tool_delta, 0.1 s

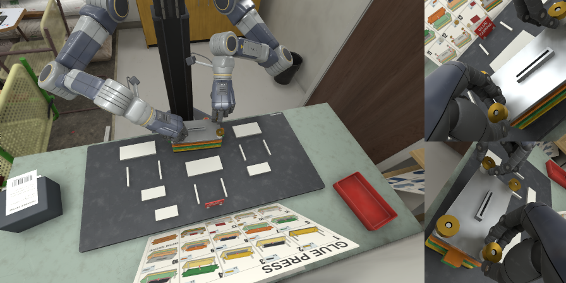R -103 550 363, 0 100 0, 99 0 14, 18, tips 14 29 124, 24 63 126, 5 62 125, -9 41 58, -21 40 53. L 42 549 456, 0 100 0, -4 0 100, 19, tips 15 -27 124, 24 -60 125, 6 -62 125, -10 -40 61, -21 -39 55. Base. Camera 654, 4 84 54, 100 -5 0

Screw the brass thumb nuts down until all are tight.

R500501499500500500485t504531487i497484494m500488494r499501499l500500500 L500500499500500500485t502480494i498509497m500509496r500500497l500500498 B500500500
